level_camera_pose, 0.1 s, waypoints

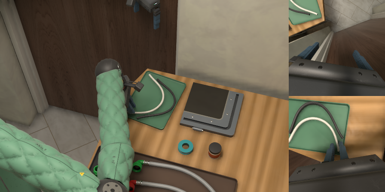R -87 1373 978, 32 95 -3, -10 0 -100, 16. L -30 1237 1302, 0 100 0, -63 0 78, 110. Camera 1411, -2 80 60, 100 3 0
R478843494532595497490500400016 L493809576500600500437500578110

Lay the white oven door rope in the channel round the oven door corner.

R478848494534594497490500400016
